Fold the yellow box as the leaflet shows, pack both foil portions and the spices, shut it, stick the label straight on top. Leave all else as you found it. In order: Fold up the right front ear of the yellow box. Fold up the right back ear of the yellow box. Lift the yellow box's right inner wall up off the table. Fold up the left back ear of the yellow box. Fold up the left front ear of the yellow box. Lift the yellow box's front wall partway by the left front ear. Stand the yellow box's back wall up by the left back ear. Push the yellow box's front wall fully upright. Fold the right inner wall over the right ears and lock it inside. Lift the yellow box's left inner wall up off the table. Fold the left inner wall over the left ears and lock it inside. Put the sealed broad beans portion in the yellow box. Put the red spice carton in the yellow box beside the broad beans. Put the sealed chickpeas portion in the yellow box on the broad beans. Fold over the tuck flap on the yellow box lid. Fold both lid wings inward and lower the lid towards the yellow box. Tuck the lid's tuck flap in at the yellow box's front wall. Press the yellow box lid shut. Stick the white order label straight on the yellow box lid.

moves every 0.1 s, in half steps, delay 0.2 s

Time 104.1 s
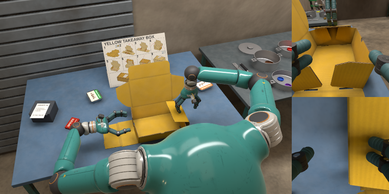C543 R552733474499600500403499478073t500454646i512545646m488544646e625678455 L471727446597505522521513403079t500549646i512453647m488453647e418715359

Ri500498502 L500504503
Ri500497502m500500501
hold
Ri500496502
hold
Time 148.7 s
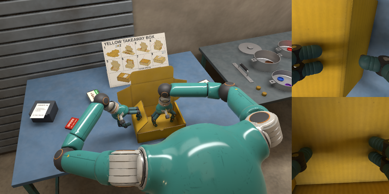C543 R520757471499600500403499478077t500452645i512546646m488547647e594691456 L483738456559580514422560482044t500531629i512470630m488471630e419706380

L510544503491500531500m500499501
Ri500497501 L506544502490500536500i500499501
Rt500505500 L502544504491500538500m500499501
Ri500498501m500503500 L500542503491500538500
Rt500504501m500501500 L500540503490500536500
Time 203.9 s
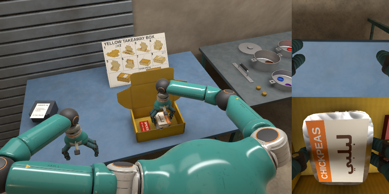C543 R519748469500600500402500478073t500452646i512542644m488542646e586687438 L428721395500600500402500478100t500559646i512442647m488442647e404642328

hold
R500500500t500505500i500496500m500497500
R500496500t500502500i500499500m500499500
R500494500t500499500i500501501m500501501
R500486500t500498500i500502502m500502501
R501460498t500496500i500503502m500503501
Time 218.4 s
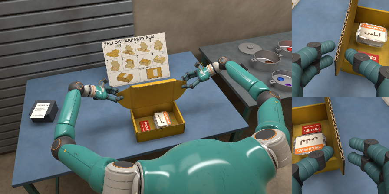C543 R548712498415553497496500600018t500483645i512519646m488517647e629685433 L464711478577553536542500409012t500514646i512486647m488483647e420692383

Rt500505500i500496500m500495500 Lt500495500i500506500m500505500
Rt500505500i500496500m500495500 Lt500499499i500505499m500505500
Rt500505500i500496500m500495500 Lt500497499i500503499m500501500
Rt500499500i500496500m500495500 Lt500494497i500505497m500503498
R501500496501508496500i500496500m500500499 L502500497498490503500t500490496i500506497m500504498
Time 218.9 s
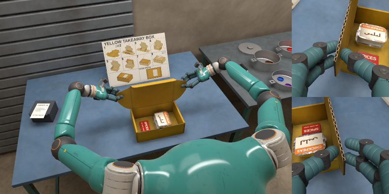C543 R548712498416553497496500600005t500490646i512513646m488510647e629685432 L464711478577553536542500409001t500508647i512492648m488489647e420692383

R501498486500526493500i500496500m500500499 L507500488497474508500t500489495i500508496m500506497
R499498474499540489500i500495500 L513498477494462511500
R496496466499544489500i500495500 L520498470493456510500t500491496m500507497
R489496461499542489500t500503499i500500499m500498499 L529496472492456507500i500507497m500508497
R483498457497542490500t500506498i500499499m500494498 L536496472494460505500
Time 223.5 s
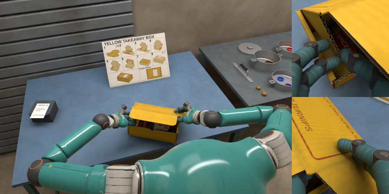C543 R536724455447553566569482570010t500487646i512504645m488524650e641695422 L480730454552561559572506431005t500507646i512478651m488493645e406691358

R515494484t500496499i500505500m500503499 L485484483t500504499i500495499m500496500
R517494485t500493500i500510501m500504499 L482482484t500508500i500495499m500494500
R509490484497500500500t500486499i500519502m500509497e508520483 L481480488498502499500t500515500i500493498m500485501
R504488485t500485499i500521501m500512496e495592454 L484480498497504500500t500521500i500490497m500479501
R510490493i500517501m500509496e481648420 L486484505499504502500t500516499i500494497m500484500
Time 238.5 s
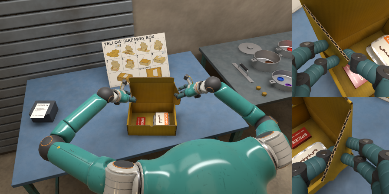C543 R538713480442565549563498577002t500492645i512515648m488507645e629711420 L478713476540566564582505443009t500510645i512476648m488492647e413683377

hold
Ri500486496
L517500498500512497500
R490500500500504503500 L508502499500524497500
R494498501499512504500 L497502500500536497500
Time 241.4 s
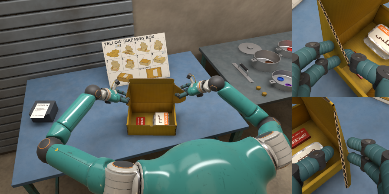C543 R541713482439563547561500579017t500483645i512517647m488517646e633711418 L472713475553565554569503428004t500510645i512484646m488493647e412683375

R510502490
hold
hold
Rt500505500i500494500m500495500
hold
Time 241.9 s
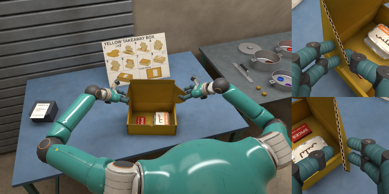C543 R545713479439563547561500579017t500483645i512517647m488517647e637711415 L472713475553565554569503428004t500510644i512485647m488493646e412683375

Rt500505500i500494500m500499500
Rt500505500i500494500m500502500
Rt500505500i500494500
Rt500505500i500499499
Rt500505500i500500499
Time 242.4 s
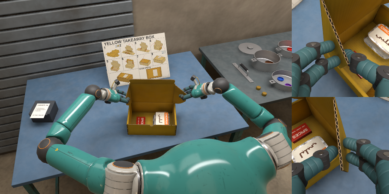C543 R545713479439563547561500579007t500489646i512511648m488515647e637710415 L472713475553565554569503428004t500510644i512485647m488493646e412683375

Rt500502499i500495498m500497499 Lt500495498m500507497
Rt500504497i500492497m500494498 Li500501500
Rt500506496i500490496m500492497
Ri500491497m500494498 Lt500494498
Lt500495498
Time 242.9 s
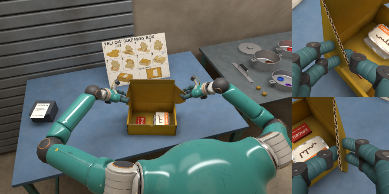C543 R545713479439563547561500579001t500493645i512509647m488513646e637710415 L472713475553565554569503428003t500509644i512485647m488493646e412683375

hold
Lt500494498m500508497
Lt500493497i500502500
Lm500509496
R497498498500502500500 L504498501
R490496497498510499500 L516496505t500492497i500503499m500510496
R479496494498516496500 L528494506499500502500
R472498491500516497500 L530494503500500503500
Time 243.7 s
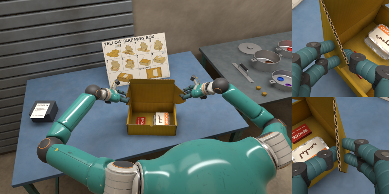C543 R544713479440563548563500578000t500494644i512509647m488511645e637711416 L472713475553565554569503428003t500509645i512484647m488493647e412683375

R467498487501512498500i500490496m500499500 L530496500502498501500t500493497i500511497m500509497
R464500488501508498500t500505498m500499500 L528498499
R462500491502506497500 L528496499501502498500e504494508
R458500493502506497500 L528498499501504498500
R456500494501504498500t500508496 L528496499501504498500
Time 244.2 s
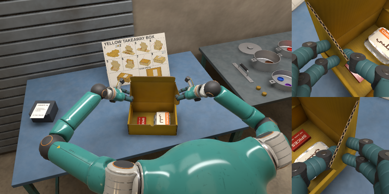C543 R539713477449565556573498569004t500492645i512516648m488509645e629712419 L477712476549566556573504431007t500509646i512478648m488492648e413682377

R458500496500502500500 L530498497
R463502499498498499500 L528498499
R466502499500494500500 L526498499
R471502498500492500500
hold
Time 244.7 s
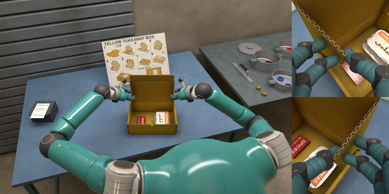C543 R533712477456566561579495561009t500493645i512527651m488510645e620713422 L479712477547566558575505434013t500511646i512471649m488491648e414681378

hold
Ri500478494m500497499
Ri500487496m500497499 Lt500495498i500506498m500505498
Rt500506497i500490497
hold
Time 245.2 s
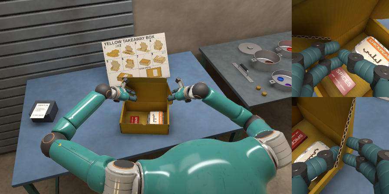C543 R530713476454566560577496564001t500494644i512515649m488510645e618713423 L481712477550566556572504431000t500506644i512492645m488498646e414682379

Ri500491497 L500502500
Lt500495498
L498500496t500496498m500504498
L492500481t500503500i500494501m500496500
L483500467503498500500t500516502i500485503m500486501
L470502460508492496500t500521502i500482503m500480501
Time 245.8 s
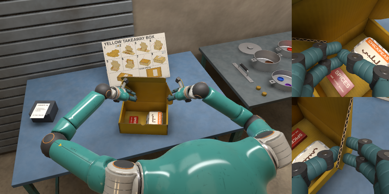C543 R530713476454566559576496564001t500494644i512515649m488510645e618713423 L481712476550566556572504430000t500505644i512494644m488498646e414682379

L463504459514484488500t500520502i500481502m500479501
L458506466521476483500t500512500i500484500m500485500
L458506473523474480500i500489500
Ri500493498m500495498 L458508483523474480500i500498500
L456512492522474481500i500502500
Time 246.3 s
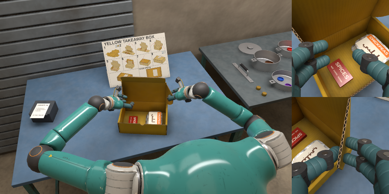C543 R530713476454566559576496564000t500494644i512514649m488510645e618713423 L473712467548556568580505440035t500527646i512473647m488476647e406682363

L458514503519478485500
L463514512516484489500
L470510513510488493500
L480508510506492495500i500501500
L489506504
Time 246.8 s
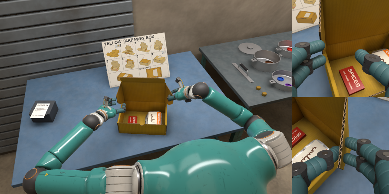C543 R530713476454566559576496564000t500494644i512513649m488510645e618713423 L462714466539536585591501458040t500529645i512471647m488473647e405694349

L496502502501498498500
hold
hold
L503500520502496501500t500495500i500505500m500505500
L504498541503492500500i500504500m500504500
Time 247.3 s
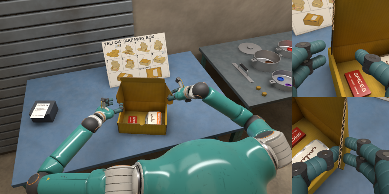C543 R530713476454566560576496564000t500494644i512513649m488510645e618713423 L459716468536531588593500462039t500529645i512472647m488472647e406698348

L507496550504494498500t500496499e523526543
Ri500495498m500494497 L510494550504496498500t500497500i500503500m500503500e519516545
L512494547503498500500t500496500i500505500m500505500e518512542
L511496541503498500500e519510537
L510494533503500500500t500496500i500505500m500505500
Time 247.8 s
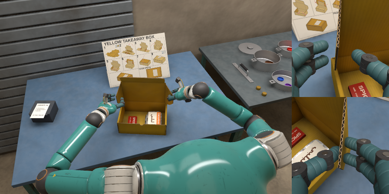C543 R530713476454566560576496564000t500494644i512513649m488510645e618713423 L460715478533528590594500466030t500524645i512476647m488477647e411703356

L507498523503500500500i500502500m500502500
L503498512t500495499i500504499m500504499
Lt500499500i500501500m500501500
Lt500496499i500504499m500504499
Lt500501501i500500501m500500501
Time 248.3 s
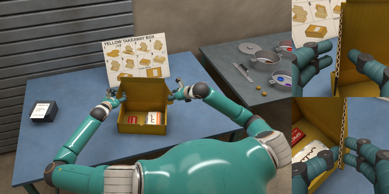C543 R530713476454566560576496564000t500494644i512513649m488510645e618713423 L463714486532526591594500467020t500519645i512482646m488482646e415705363

L500500500t500498501i500503501m500503501
Lt500497501i500504501m500504501
Lt500495500i500505500m500505500
L500502500t500495500i500506500m500506500
Lt500495500i500506500m500506500
L500500500t500495500i500506500m500501500
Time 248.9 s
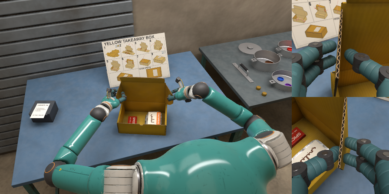C543 R530713476454566560576496564000t500494644i512513649m488510645e618713423 L463714486532526591594500467009t500513646i512487647m488487647e415705363

R498500499500504500500 Lt500495500i500506499
R491500498500516503500 L504500501t500499500i500502499m500503499
R482500497501526506500 L507500500t500497498i500504498m500506498
R478500493504526505500 L507500500t500494496i500507496m500508497
R475500493505522504500e460504507 L508500499500498500500t500492496i500509496m500507497
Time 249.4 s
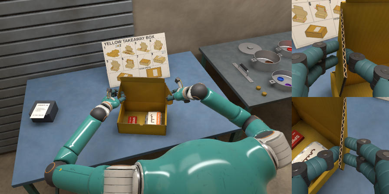C543 R529713476456565562580496560000t500495644i512513649m488510645e616713423 L463714486532526591594500467001t500509646i512491648m488490647e415705364

R471498495503518502500 L511500499500496500500
R470498497503518502500t500506497i500492498 L511500499500496500500
R471498498505518504500 L508500499500496500500m500505498
R476500499506516502500 L510500497500496500500
R481500498504510501500
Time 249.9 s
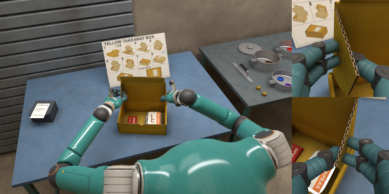C543 R523713475469562572591497542001t500494644i512516649m488509644e605715425 L465714486530526592595500469000t500509645i512491647m488493646e417709364

R486498499504506501500 L508500499
hold
hold
hold
R495504494500492500500 L506504492500500500500
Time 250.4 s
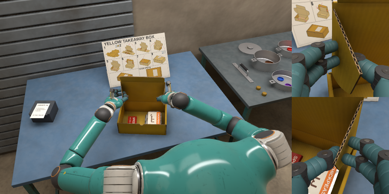C543 R520713476476559577595497532002t500494644i512517650m488508644e598716425 L465714486527526593596500472001t500509645i512490647m488493646e419711364

R497510488500488500500 L505508486500498500500
R498514483500490500500 L506510482
R496516482500492500500i500488497m500497499 L505512481
R497518480500492500500 L503514480500504500500
R499522482500490500500 L502514481500506500500
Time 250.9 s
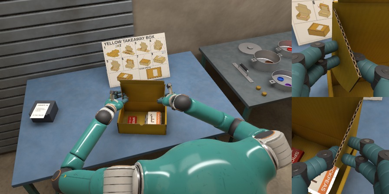C543 R520715473473559576593497536002t500494644i512517650m488508644e601718423 L465715483526526593596500474001t500509645i512490647m488493646e420714362

R499524482 L500516480498506499500
R499526482497492500500e517508491 L500518480497506500500
R499528482497492500500 L499520482499506502500
R501528483498492499500 L499520482500506500500
R502532484498492499500 L499522482498506499500
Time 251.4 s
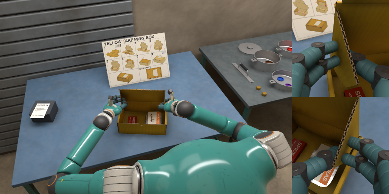C543 R521719468469558575592497540002t500493644i512517650m488508644e604721420 L464718478528526592596500471000t500509645i512490647m488493646e417714356

R501530486 L499522484499506502500
R500526490498494499500 L500518490
R499520494498492499500 L500514493
R500514497 L502510497498502499500
hold
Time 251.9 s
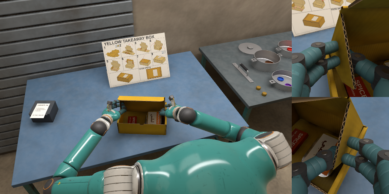C543 R521725464465558574590497544002t500493645i512516650m488508644e608724416 L463724474532525591594500467000t500509645i512491646m488493646e415713352

hold
R500504500t500506497i500492498m500498499
R502502501t500502499i500497499m500499500
R504502498t500499500i500501500m500501500 Lt500491496i500508498m500503499
R505502496t500498500i500502500m500503500
R506504492t500497500i500504500m500504500
R506502489t500496500i500504500m500505501
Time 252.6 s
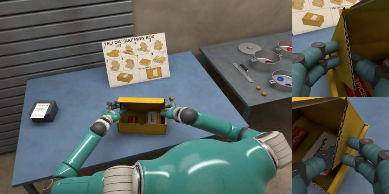C543 R522726464464558573589497546003t500492645i512516650m488508644e610725416 L463724473532525591594500467000t500509645i512491646m488493646e415713351

R507502485t500486500i500509498m500514502e507500498
R507502478t500479500i500514497m500523502e507502498
R507504468t500474500i500520497m500527502e504508491
R511502463499498502500t500473500i500524499m500531501e510510487
R532494464494488505500t500474500i500525499m500529500e549500482
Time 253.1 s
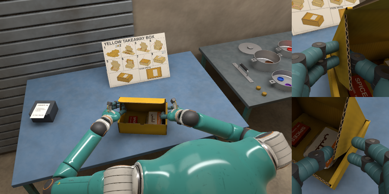C543 R523727460464558573589497546028t500478645i512525648m488521646e612725415 L463724474533525591594500466000t500508645i512491647m488492647e415713351

R555486471488476509500i500517500m500518500e594484479
R560472491485464513500m500508499e619460483
R548464509481458518500e617440491 Li500508497m500505498
R526452525480454520500t500498500e590430508
R505444536479454517500
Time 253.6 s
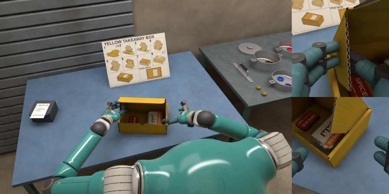C543 R533724452449561561580506560093t500445646i512554647m488555647e629722410 L464724473533525591594500466000t500508645i512491647m488492647e415712351

R490440543479454517500
R486440545480454520500 L500500500
R486442545480456520500
R484442543480456520500
R472452539481456518500
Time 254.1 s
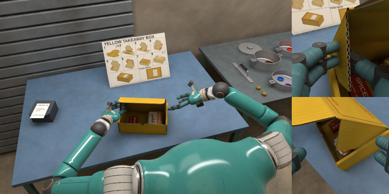C543 R534709460421557522545531584095t500444646i512555647m488556646e641705416 L463724473533526591594500466000t500508645i512492646m488492646e415713351

R459464534482462517500
R452484524489474511500
R449504514495486506500
R450516507
R452520504
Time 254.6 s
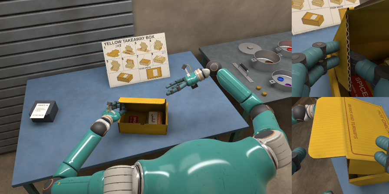C543 R525697470412544484508548587095t500443646i512555647m488556646e624701429 L463724473533526591594500466000t500508645i512492646m488492646e415713351

R458520503
R462520501
R471516498
R480512497
R485510496
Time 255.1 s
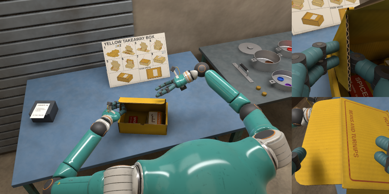C543 R513702471412543482506549587095t500443646i512555647m488556646e613703431 L463724473533526591594500466000t500508645i512492646m488492646e415713351

R488508496
R494504498
hold
hold
R505502496508502499500t500506500i500496500m500494501
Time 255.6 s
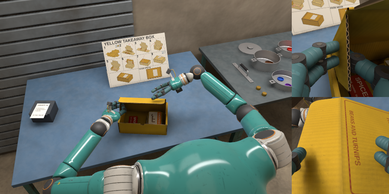C543 R509704470412543482506549587095t500443646i512555647m488556646e611704431 L463724473533526591594500466000t500508645i512492646m488492646e415713351

R510506490517502498500
R509510489524500498500m500494500
R502512491527500498500i500496500m500496500
R499514494528500499500i500496500
R499514494528500499500t500501500 Lt500491495i500507498
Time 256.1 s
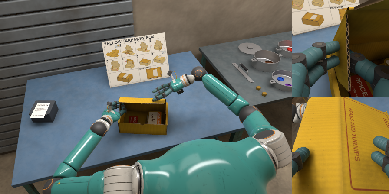C543 R510705469412546486508541591087t500448646i512552647m488551647e614705430 L463724473533526591594500466000t500508645i512492646m488492646e415713351

R499514494530500497500t500499500i500500499m500499500
R500512493527500498500t500506500i500496500m500494500
R500510493521500499500t500513500i500491500m500489500
R499508494514500498500t500517499i500487500m500487499
R501506498508500499500t500499500i500502500m500504500
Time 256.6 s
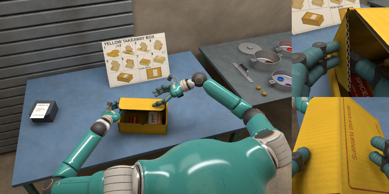C543 R510709467413549500508513599082t500449646i512548647m488547647e618707427 L463725473533526591594500466000t500508645i512492647m488492646e415713351

Rt500493500
Rt500490500
Rt500493500
R498500499t500495500
hold
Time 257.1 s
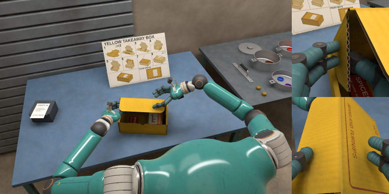C543 R510710467413550504508506599077t500452646i512546647m488546647e619708427 L464725473533526591594500466000t500509645i512492647m488492646e415713351

Rt500498499
Rt500500499i500499500m500499500 Lt500492496i500505498
R500504497t500504500 L500500500t500496498i500503499m500502499
R502510494499502502500t500511500i500494500m500494500 L503502500t500501500i500499500m500499500
R504512495t500517500i500489500m500490500 L502504497t500501500i500498500m500498500
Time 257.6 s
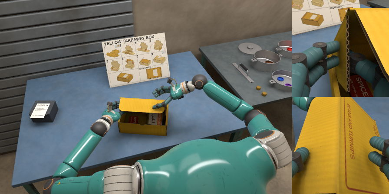C543 R510710467413550504508506599082t500448645i512547647m488547647e619708427 L464724473533526591594500466000t500509645i512492647m488492646e415713351

R504508498501502498500t500519499i500487499m500487499 L500506493t500503500i500497500m500497500
R502504501504502498500t500516498i500489499m500489499 L497512485t500504500i500496500m500496500
R499504502508500499500t500493500i500507500m500506500 L495518476t500509500i500491500m500491500
R500506500510500500500t500488500m500510500 L494520465t500511500i500488500m500488500
R501508498511500499500t500486500m500511500 L491518453t500509500
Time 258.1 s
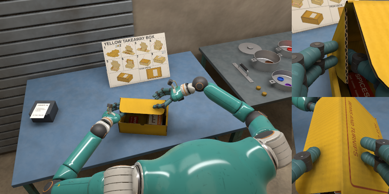C543 R510712465414550506510505599054t500464645i512534646m488536646e620709426 L463726471533526591594500466007t500513645i512488647m488489647e415714349

R500506497511500499500t500492500m500505500 L474512448
R498504499513500500500m500501500 L452506454i500498500
R498504499510500500500m500499500 L441496468499504502500t500501500
R500504500506500499500t500501501 L444486487493508502500
Rt500502501 L446480499489510504500
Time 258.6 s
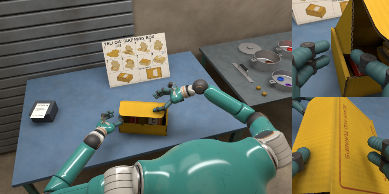C543 R510713465414550511509495599080t500449645i512545647m488546647e622710425 L456730459533526591594500466028t500523645i512478647m488478647e411711337

Rt500503501 L449478501489510504500
Rt500505500 L463480502492510504500
Rt500506500 L472480501492508504500
Rt500506500 L479482501492508504500
Rt500506500 L480484500489510504500
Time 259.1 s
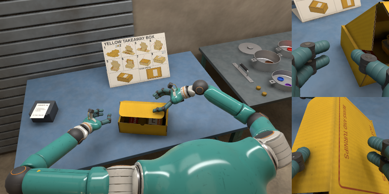C543 R510713465414550511509494599079t500449646i512545647m488545647e622710424 L444725458539533586591500458029t500523645i512478647m488477647e400678342

Rt500507500 L483486499489510504500
Rt500507500 L483486499489508504500
Rt500505500 L491494498
L498498499497502500500
hold
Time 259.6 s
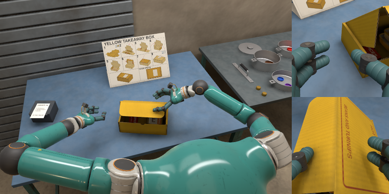C543 R510713465414550511509494599074t500454646i512545647m488545647e622710424 L438720459544542579587500451029t500523645i512478647m488477647e401657349

hold
hold
hold
R501504496511500499500t500506500i500495500m500491500
R500508490520500497500t500505500m500490500
R502514491517500498500t500505500i500495500m500495500
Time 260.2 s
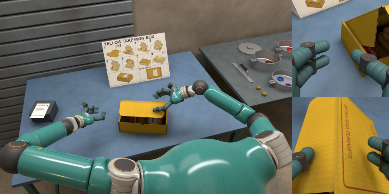C543 R510713465414550511509494599073t500455646i512545647m488545647e622710424 L439720458545542579587500451029t500523645i512478647m488477647e401655350

R501518498513500500500t500505500i500495500m500495500
R500518503518500499500i500495500
R500516503524500498500t500505500
R502514504522500497500t500505500i500497500m500499500
R501514508520500497500t500503500m500498500
